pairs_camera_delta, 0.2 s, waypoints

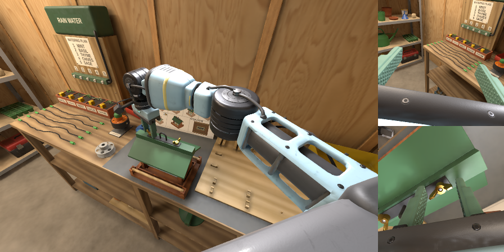R -156 23 589, 1 79 61, -71 -42 56, 44. L -610 114 110, -45 -48 75, 88 -14 45, 110. Base. Head -16 38. Camera 593, 0 -79 -62

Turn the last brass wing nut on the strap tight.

R: rotation rx=+0.0 ry=-20.5 rz=-16.0 | L: position x=+0 y=+0 z=+0 | base forward=+0 left=+0 turn_left=+0.0
